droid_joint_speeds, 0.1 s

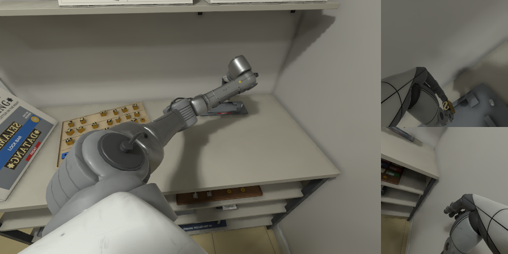R joints 8 37 9 144 52 -104 12, 469 -333 911, 0 0 -100, 91 42 0, 104, tips 9 -10 133, 25 112 135, 6 113 135, -11 113 131. L joints 48 41 -22 64 17 -87 64, 776 527 882, -1 0 -100, -57 -82 1, 10, tips 16 -32 134, 16 -68 135, 7 -48 68, -11 -46 60. Torso joints 670. Base. Head 50 43. Camera 109 63 1373, 47 56 -68, 77 -64 0

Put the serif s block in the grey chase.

[0.00, 0.00, 0.00, 0.00, 0.00, 0.00, 0.00, 0.00, 0.000, 0.000, 0.000, 0.000, 0.000, 0.000, 0.000, 0.000, 0.000, 0.000, 0.000, 0.000, 0.14, -0.14, -0.11, -0.38, -0.03, 0.23, 0.00, 1.00, 0.000, 0.000, 0.000, 0.000, 0.000, 0.000, 0.000, 0.000, 0.000, 0.000, 0.000, 0.000, 0.000, 0.000, 0.000, 0.00, 0.00, 0.00]
